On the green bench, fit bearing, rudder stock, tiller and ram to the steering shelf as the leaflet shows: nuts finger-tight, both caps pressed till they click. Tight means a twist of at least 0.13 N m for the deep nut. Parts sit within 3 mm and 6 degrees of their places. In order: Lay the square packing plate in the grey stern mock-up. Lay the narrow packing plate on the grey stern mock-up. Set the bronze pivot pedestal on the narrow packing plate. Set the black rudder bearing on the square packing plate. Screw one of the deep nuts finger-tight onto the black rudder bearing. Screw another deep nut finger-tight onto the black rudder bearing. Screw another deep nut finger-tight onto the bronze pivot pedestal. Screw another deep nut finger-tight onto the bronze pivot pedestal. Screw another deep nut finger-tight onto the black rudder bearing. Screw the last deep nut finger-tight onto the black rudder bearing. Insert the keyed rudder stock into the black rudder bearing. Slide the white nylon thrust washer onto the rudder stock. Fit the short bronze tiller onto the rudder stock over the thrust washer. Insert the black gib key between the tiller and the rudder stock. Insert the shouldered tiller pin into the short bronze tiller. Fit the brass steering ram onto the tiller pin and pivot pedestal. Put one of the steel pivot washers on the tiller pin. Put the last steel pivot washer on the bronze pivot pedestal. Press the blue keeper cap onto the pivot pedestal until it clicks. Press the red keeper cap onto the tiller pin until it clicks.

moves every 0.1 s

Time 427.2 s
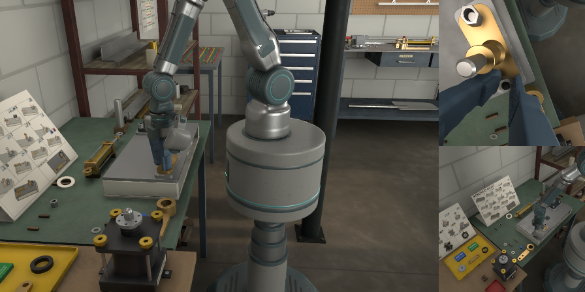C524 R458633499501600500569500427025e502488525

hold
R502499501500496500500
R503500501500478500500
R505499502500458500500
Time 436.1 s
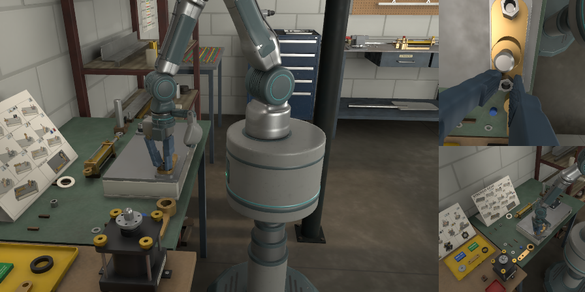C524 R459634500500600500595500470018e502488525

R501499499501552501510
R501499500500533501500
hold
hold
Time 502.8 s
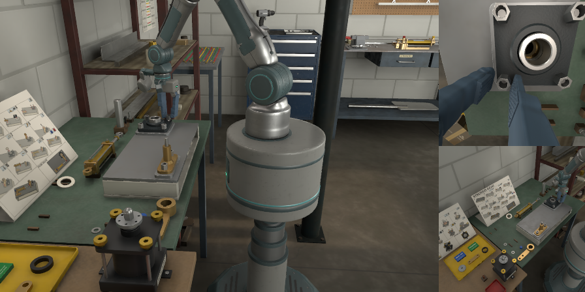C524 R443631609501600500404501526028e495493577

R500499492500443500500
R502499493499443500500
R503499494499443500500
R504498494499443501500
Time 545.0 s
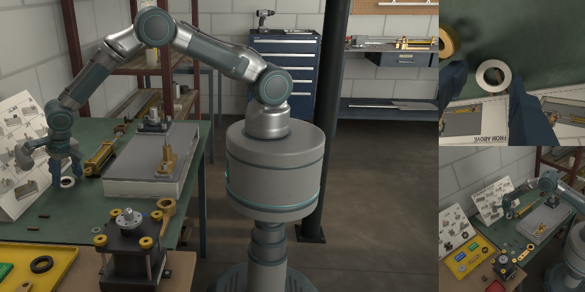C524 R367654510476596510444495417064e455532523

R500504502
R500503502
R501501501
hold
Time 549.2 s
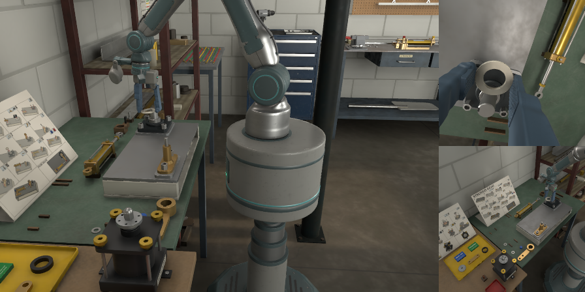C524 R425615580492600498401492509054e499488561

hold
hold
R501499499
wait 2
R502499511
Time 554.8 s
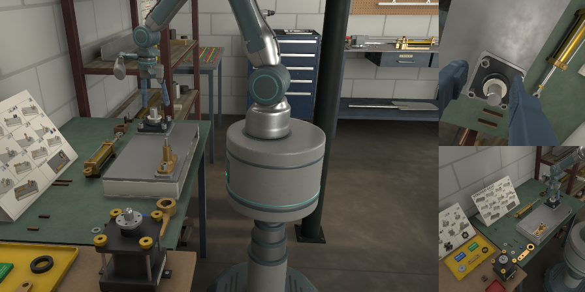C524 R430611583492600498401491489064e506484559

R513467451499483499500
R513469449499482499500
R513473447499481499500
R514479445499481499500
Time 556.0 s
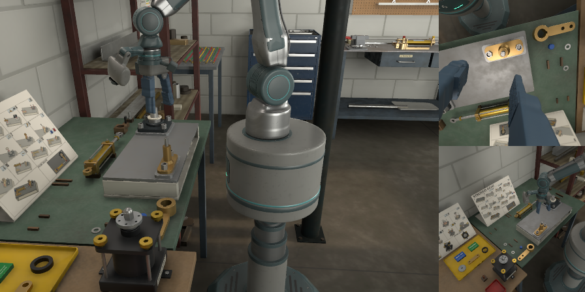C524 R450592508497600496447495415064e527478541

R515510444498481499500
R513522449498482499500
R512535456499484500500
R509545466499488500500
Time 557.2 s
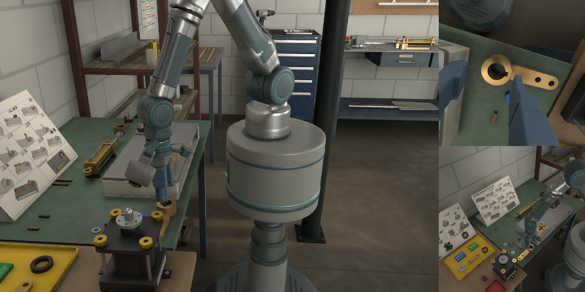C524 R459643469500600496492496400064e496498505

hold
R501499501
hold
hold
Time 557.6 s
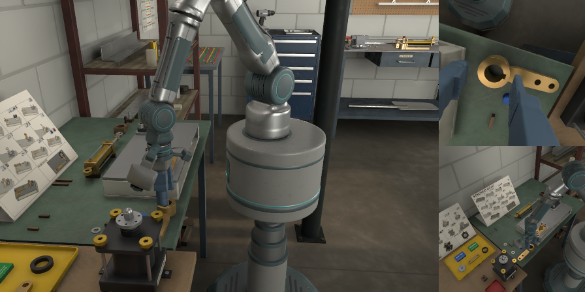C524 R460645468500600495493495400064e496499504

hold
hold
R500499502
hold
R501499501
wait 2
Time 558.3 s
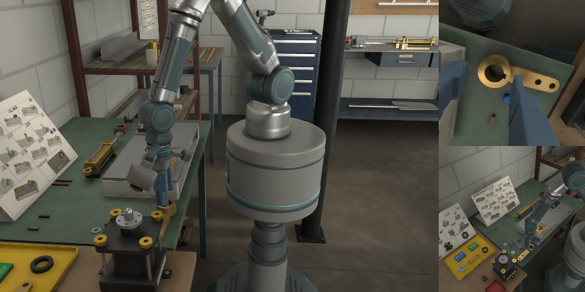C524 R460645468500600495493495400064e495499505

R501504500500501500500
R501509500
R501511500500501500500
R501510501
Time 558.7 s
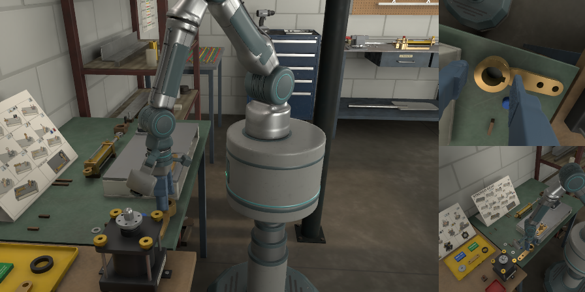C524 R460650468500600495492495400064e494501503

R501508501
R501506501
R501504501
R501503501
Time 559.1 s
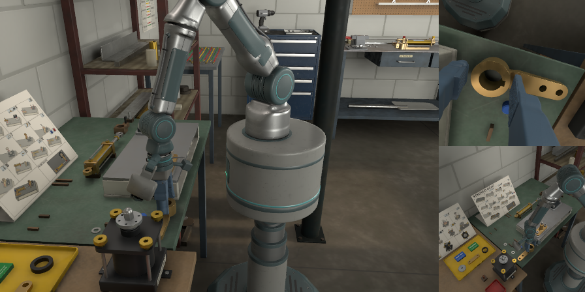C524 R460653468500600495492495400064e492503501

R501502501
hold
hold
R501499501500500500460
R501499501500500500460
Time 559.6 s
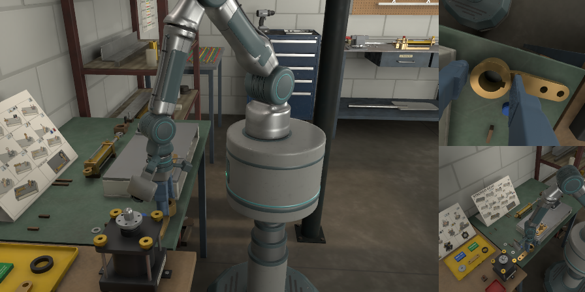C524 R460653468500600495492495400064e491504501

R501498501500500500460
hold
R501498500500500500490
R501498500499500500490
R501498500499500500490
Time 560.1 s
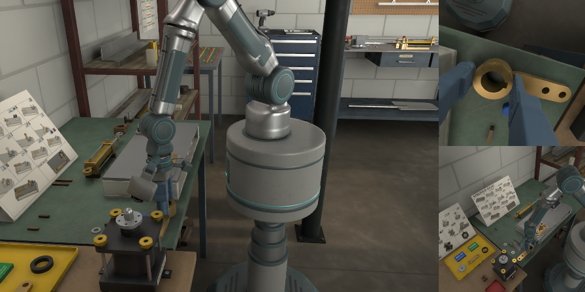C524 R460653468500600496492496400055e491504500

hold
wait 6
R501497500
hold
hold
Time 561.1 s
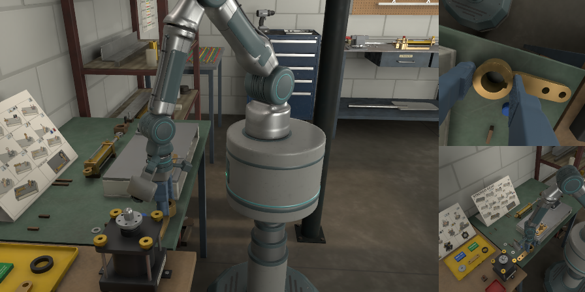C524 R460653468500600495492495400055e491504500

R501491501
R503483502
R509471506500497500500
R515459510500493500500
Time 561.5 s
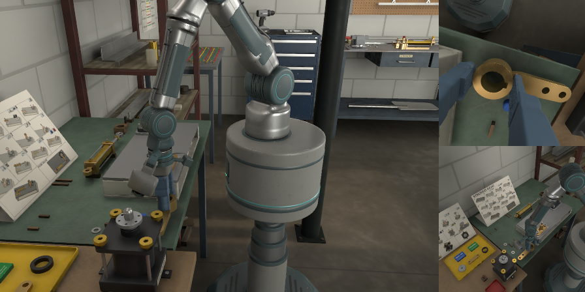C524 R461648469501600495493495400055e495500504

R519453512499491500500
R520453513499491500500
R520455513500491500500
R519457513500491500500
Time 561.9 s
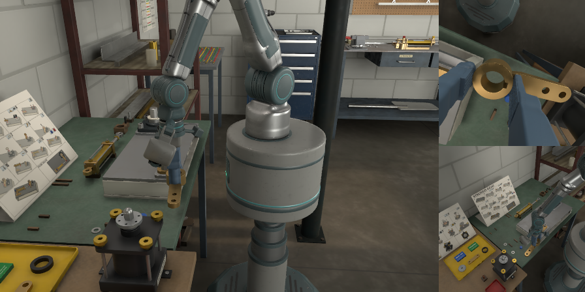C524 R469629474501600495507495400055e510487517

R516465510500493500500
R511474507500495500500
R506486504
hold
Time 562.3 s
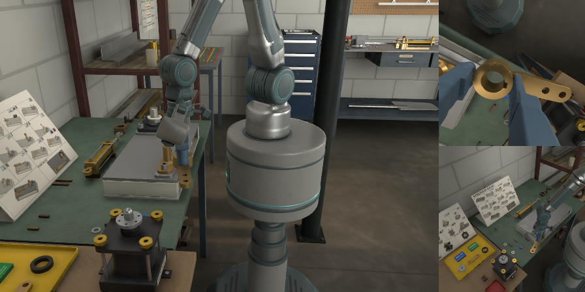C524 R474619477501600495515495401055e518483525

R501497501500500499500
hold
hold
hold
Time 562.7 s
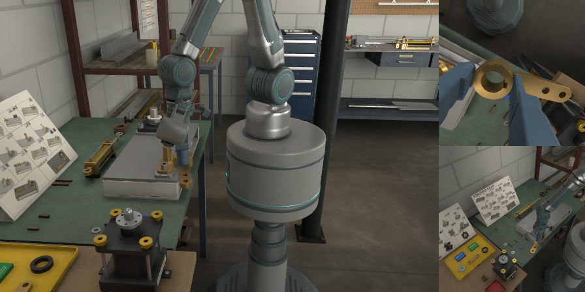C524 R474619477502600495515495401055e518483524

hold
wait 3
B500496500
B500486500
B500472499
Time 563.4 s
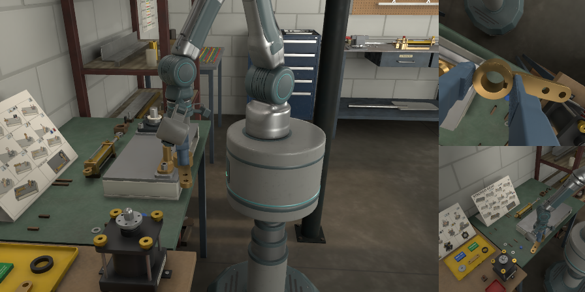C524 R474619479502600496515496401055e518483527

B500459499
B501449499
B501443498
B500442498
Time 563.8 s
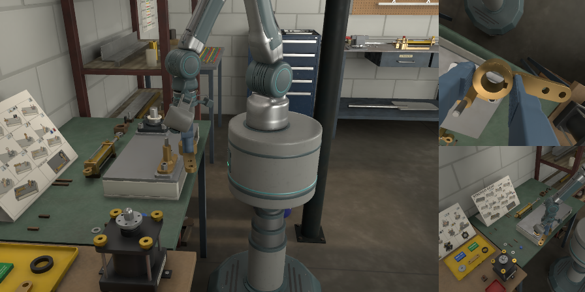C524 R476619501502600495515495401055e520483548

B500445499
R502497499 B500453499
B500465499
B500479499
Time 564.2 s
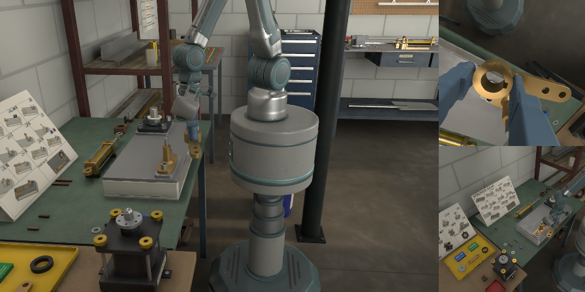C524 R478619522502600495514495401055e522483568

hold
hold
hold
hold
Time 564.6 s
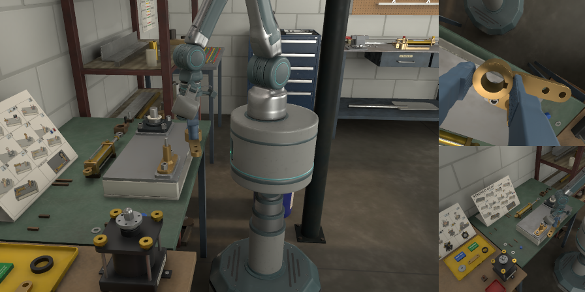C524 R478619523502600496514495401055e522483570

hold
hold
hold
R494496512500493500500
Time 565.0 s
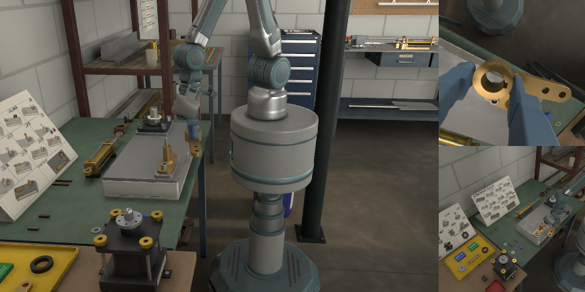C524 R478619523502600495514495401055e522483570

R487495524500485500500
R480495536499479500500
R475495543499474500500
R473495547500472500500
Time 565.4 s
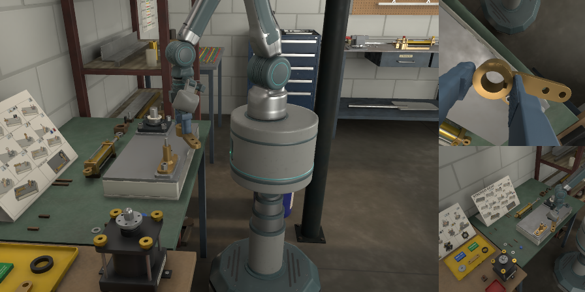C524 R470618537503600495544494410055e520482575

R472495547501471500500
R472495547501471501500
R472494548500471501500
R472494548500471500500
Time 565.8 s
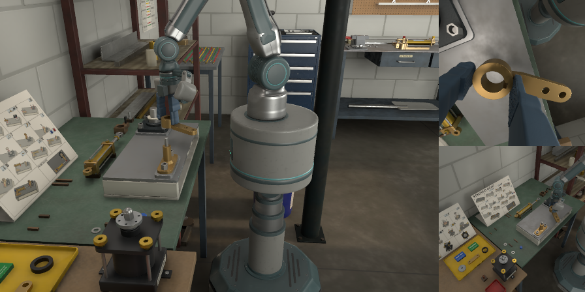C524 R457618558504600497578495438055e515483582

R473493548501471500500
R476489548501471501500
R480484546501472501500
R486483538501477501500
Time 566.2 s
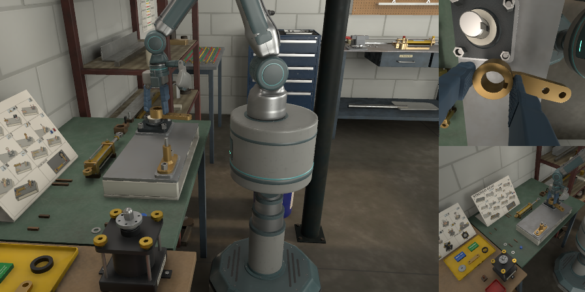C524 R446614578505600500597495477055e511484588

R491485527501484500500
R496490513501492500500
R500494504
R501496500
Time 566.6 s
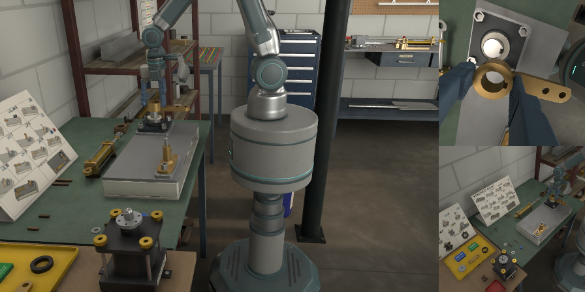C524 R444611586504600501600496492055e512483590

hold
hold
hold
R498497511
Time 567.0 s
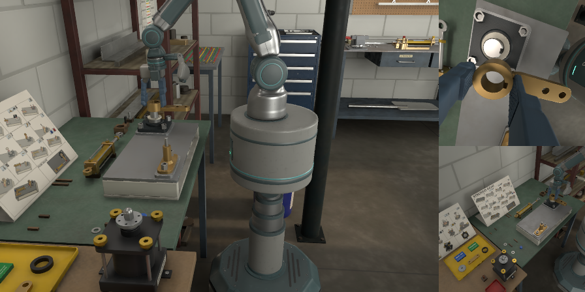C524 R443611586504600501600496492055e512483590

R496497522
R495497526
R496498522
R498498512501499500500
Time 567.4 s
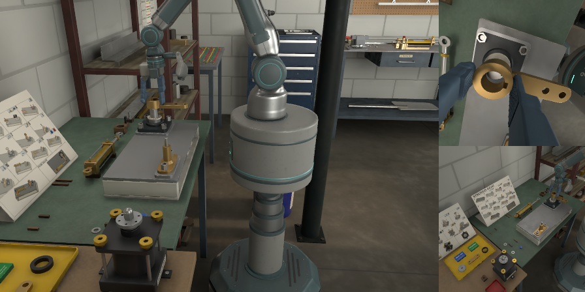C524 R441612596504600501600496492055e510484593

R500497504
hold
hold
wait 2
R501499500
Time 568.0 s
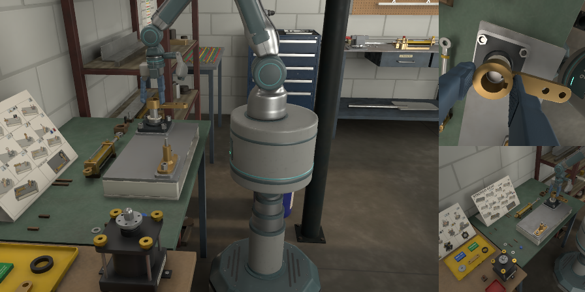C524 R441612596504600502600496493055e510484594

R502501500500501501500
R502502500
R502501500
R502503500
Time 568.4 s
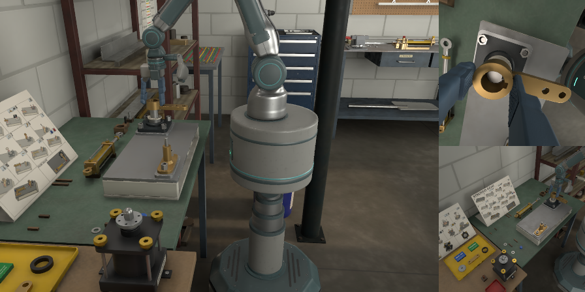C524 R441613596502600502600498492055e509484594

R502504500500500498500
R502503500
R502502500
R502502500
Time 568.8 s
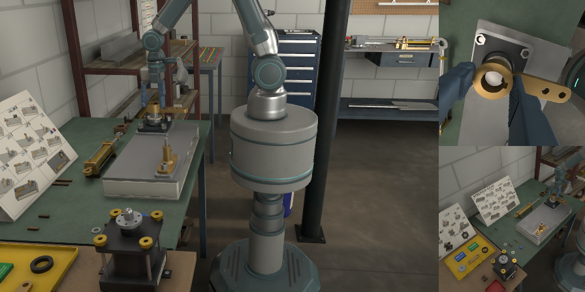C524 R441616596503600502600497492055e507485594

R502502500
R502502500
R502502500
R502502500
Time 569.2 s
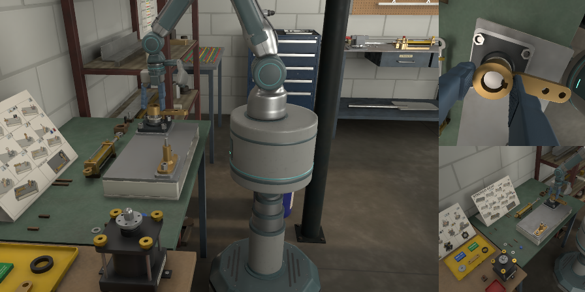C524 R441619596503600502600497492055e505486594

R502502500
R502502500
R502503500
R502503500
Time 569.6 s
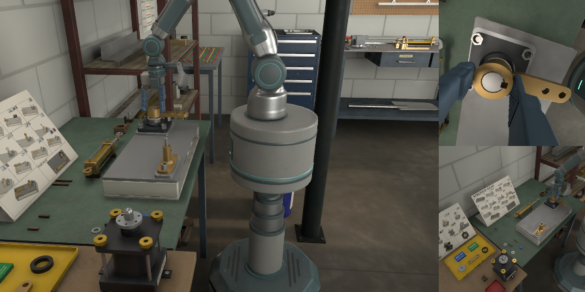C524 R441621596503600502600497492055e504487594

R502502500
hold
R502499500
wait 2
R501498500
R499497500500500500500
R498497500
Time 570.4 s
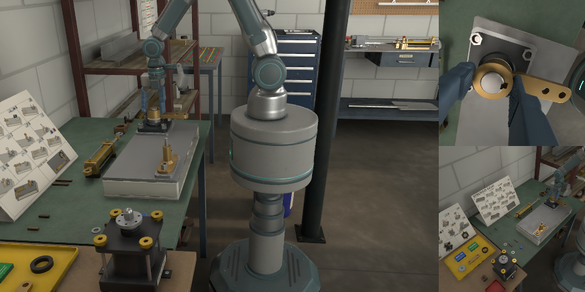C524 R441622596503600502600497492055e503487594

R497497501
R497497501
hold
hold
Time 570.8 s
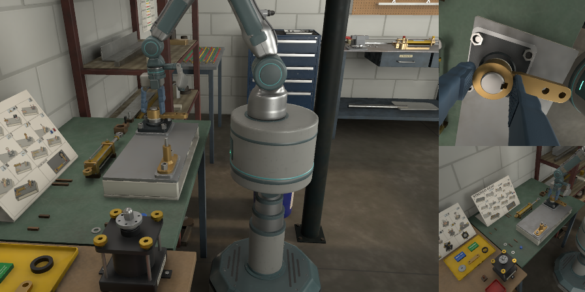C524 R440622596503600502600497492055e502487594

R499499500500500501511
R501499500
R501499500500500500500
hold
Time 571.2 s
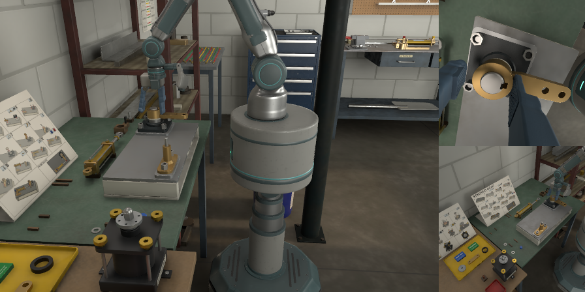C524 R441622596503600502600497492066e502487594

hold
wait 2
R501484501
R499471503
R489473516
